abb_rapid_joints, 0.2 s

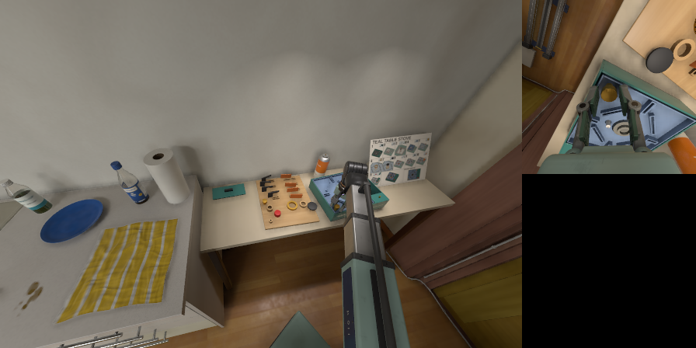R joints -32 93 102 102 0 -94 28, 613 346 95, -1 -1 -100, -6 100 -1, 34. Torso joints 596. Base. Camera 10 230 789, 48 53 -70, 74 -67 0
MoveAbsJ [-31.7,93.2,102.4,102.4,-0.3,-93.8,28.3], vmax, fine, tool0;
g_MoveTo 34.0;
Set_torso [596.0];
Set_base [0.0,0.0,0.0];

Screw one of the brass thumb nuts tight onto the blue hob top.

MoveAbsJ [-31.8,93.2,101.9,101.8,-0.6,-93.5,-4.6], vmax, fine, tool0;
Set_base [-0.2,0.1,0.0];
